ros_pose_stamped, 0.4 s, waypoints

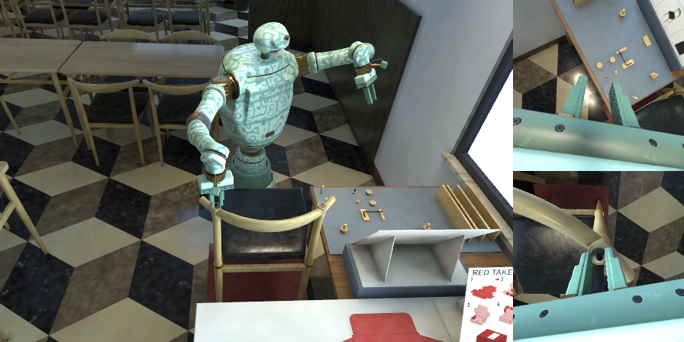R 536 -575 1079, 0 0 -100, -35 -94 0, 19. L 518 245 1225, 49 13 -86, 27 -96 1, 32. Base. Camera 1290 -1044 1976, -58 49 -65, 62 79 5
right_pose: {position: {x: 0.5356, y: -0.5749, z: 1.0793}, orientation: {x: -0.984, y: 0.176, z: 0.000, w: 0.002}}
right_gripper: {position: 0.0193}
left_pose: {position: {x: 0.5183, y: 0.2455, z: 1.2246}, orientation: {x: -0.956, y: -0.131, z: -0.261, w: 0.032}}
left_gripper: {position: 0.0322}
base: {forward: 0.0000, left: 0.0000, turn_left: 0.000}

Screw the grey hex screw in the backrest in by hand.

right_pose: {position: {x: 0.5361, y: -0.5753, z: 1.0795}, orientation: {x: -0.932, y: 0.363, z: 0.000, w: 0.002}}
right_gripper: {position: 0.0003}
left_pose: {position: {x: 0.5182, y: 0.2457, z: 1.2247}, orientation: {x: -0.956, y: -0.131, z: -0.261, w: 0.032}}
base: {forward: -0.0001, left: -0.0002, turn_left: 0.000}
